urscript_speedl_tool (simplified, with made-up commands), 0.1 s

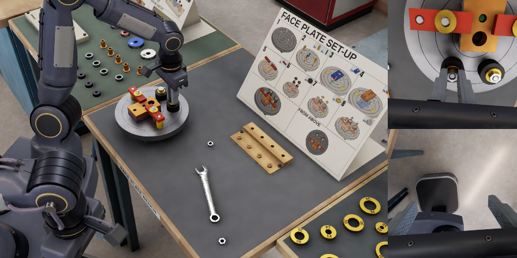R -197 736 414, 0 100 0, -35 0 -94, 110. L -75 947 1090, 0 100 0, -56 0 83, 15. Base. Camera 1046, -1 70 71, 100 1 0

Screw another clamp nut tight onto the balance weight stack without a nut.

right: speedl(in_tool([0.000, 0.000, 0.000, 0.00, 0.00, 0.00]), a=5)
right: rq_move(0)
left: speedl(in_tool([0.000, 0.000, 0.000, 0.00, 0.00, 0.00]), a=5)
left: rq_move(196)
set_base([0.000, 0.000, 0.00])
